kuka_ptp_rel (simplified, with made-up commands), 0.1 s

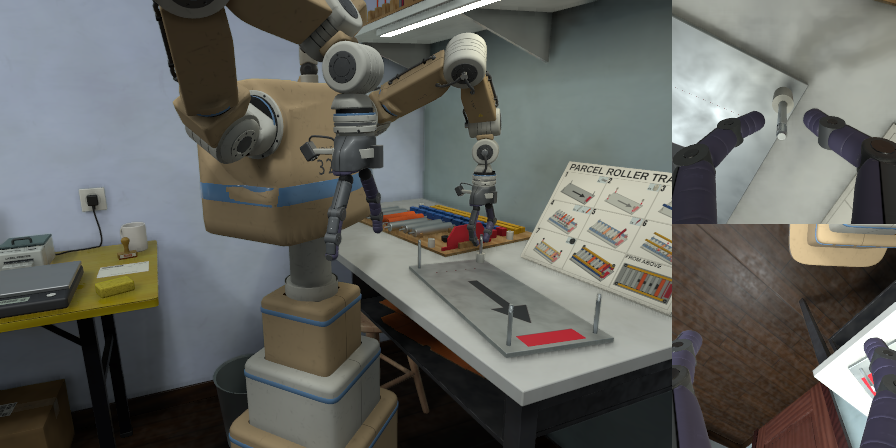R joints 149 43 -122 138 -66 34 91, 270 -277 245, 0 0 -100, 0 100 0, 126, tips 0 -74 146, 0 74 147. L joints 120 -14 137 123 43 5 62, 316 365 76, 0 -1 -100, 33 94 -1, 30, tips 0 24 146, 0 -23 147. Torso joints 492. Base. Camera 567 -856 428, -48 84 -24, 87 49 -3

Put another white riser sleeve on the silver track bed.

L: PTP_REL {A1 2.51, A2 -0.21, A3 -1.82, A4 2.31, A5 0.68, A6 1.62, A7 -2.30}
L: GRIP(31.0)
